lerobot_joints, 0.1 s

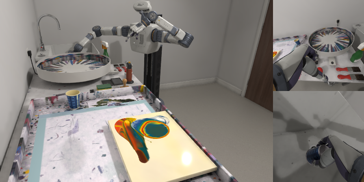R joints 84 71 -108 82 -127 75 -70, 513 -601 708, 0 0 -100, 9 -100 0, 52, tips 15 11 124, 21 76 126, 4 80 125, -13 75 122, -28 90 109. L joints 96 69 -60 112 99 -74 45, 497 227 1091, -1 -44 -90, -98 18 -8, 34, tips 15 12 123, 20 -38 68, 6 -37 69, -13 -107 122, -19 -35 59. Torso joints 553. Base. Camera 1655 1270 1366, -69 -59 -42, -65 76 1
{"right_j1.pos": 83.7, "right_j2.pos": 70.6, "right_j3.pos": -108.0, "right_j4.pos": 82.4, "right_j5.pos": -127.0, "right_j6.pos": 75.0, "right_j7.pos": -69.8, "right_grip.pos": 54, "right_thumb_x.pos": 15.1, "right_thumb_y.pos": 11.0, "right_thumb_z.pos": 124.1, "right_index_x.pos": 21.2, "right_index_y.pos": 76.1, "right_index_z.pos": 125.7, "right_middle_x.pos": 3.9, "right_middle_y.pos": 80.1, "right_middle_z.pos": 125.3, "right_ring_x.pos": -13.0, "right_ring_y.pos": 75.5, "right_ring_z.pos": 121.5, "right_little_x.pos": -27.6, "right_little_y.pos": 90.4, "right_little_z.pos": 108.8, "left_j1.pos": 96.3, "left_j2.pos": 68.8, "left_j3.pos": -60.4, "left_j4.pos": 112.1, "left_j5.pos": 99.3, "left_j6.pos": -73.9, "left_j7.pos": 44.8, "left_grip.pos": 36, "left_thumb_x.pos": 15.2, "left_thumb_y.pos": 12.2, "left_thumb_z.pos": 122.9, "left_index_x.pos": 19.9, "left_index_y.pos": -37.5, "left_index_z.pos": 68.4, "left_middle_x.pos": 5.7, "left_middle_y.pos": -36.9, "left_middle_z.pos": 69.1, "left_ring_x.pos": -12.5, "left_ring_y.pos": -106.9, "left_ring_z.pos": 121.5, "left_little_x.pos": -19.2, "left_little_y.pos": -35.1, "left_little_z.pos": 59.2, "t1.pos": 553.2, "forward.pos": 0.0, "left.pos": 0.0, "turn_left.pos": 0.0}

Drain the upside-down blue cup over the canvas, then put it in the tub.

{"right_j1.pos": 79.7, "right_j2.pos": 68.2, "right_j3.pos": -108.8, "right_j4.pos": 79.1, "right_j5.pos": -127.5, "right_j6.pos": 71.0, "right_j7.pos": -67.5, "right_grip.pos": 38, "right_thumb_x.pos": 15.4, "right_thumb_y.pos": 15.3, "right_thumb_z.pos": 124.0, "right_index_x.pos": 20.9, "right_index_y.pos": 73.6, "right_index_z.pos": 125.4, "right_middle_x.pos": 4.0, "right_middle_y.pos": 78.8, "right_middle_z.pos": 125.1, "right_ring_x.pos": -13.0, "right_ring_y.pos": 75.1, "right_ring_z.pos": 121.5, "right_little_x.pos": -27.5, "right_little_y.pos": 90.5, "right_little_z.pos": 108.9, "left_j1.pos": 96.3, "left_j2.pos": 68.8, "left_j3.pos": -60.4, "left_j4.pos": 112.0, "left_j5.pos": 99.3, "left_j6.pos": -73.9, "left_j7.pos": 44.8, "left_grip.pos": 36, "left_thumb_x.pos": 15.1, "left_thumb_y.pos": 12.0, "left_thumb_z.pos": 123.1, "left_index_x.pos": 20.1, "left_index_y.pos": -36.8, "left_index_z.pos": 69.1, "left_middle_x.pos": 5.7, "left_middle_y.pos": -36.9, "left_middle_z.pos": 69.2, "left_ring_x.pos": -12.5, "left_ring_y.pos": -106.9, "left_ring_z.pos": 121.5, "left_little_x.pos": -19.5, "left_little_y.pos": -34.8, "left_little_z.pos": 59.4, "t1.pos": 553.1, "forward.pos": 0.2, "left.pos": 0.2, "turn_left.pos": 0.0}
